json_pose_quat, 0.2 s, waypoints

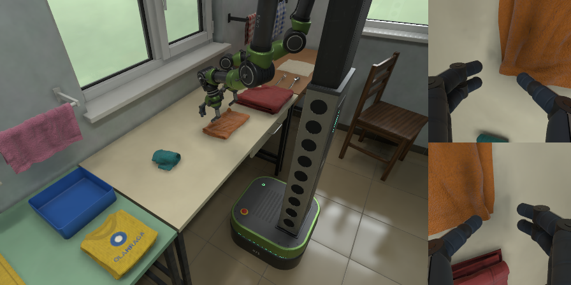R 428 -88 239, 33 0 -94, 94 -1 33, 44, tips 0 -31 146, 12 30 146, -12 30 147. L 416 107 238, 33 0 -94, -94 1 -33, 44, tips 0 31 146, 12 -30 147, -12 -30 147. Base. Camera -282 1031 979, 46 -64 -62, -82 -57 -3
{"right": {"position": [0.428, -0.088, 0.239], "rotation": [0.118, 0.700, 0.694, 0.119], "gripper": 0.044, "thumb": [0.000, -0.031, 0.146], "index": [0.012, 0.030, 0.146], "middle": [-0.012, 0.030, 0.147]}, "left": {"position": [0.416, 0.107, 0.238], "rotation": [0.118, -0.695, 0.699, -0.117], "gripper": 0.044, "thumb": [0.000, 0.031, 0.146], "index": [0.012, -0.030, 0.147], "middle": [-0.012, -0.030, 0.147]}, "base": [0.000, 0.000, 0.000]}

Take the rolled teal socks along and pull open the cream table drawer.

{"right": {"position": [0.426, -0.088, 0.243], "rotation": [0.122, 0.698, 0.694, 0.125], "gripper": 0.045, "thumb": [0.000, -0.031, 0.145]}, "left": {"position": [0.415, 0.107, 0.242], "rotation": [0.122, -0.694, 0.699, -0.122], "middle": [-0.012, -0.029, 0.147]}}
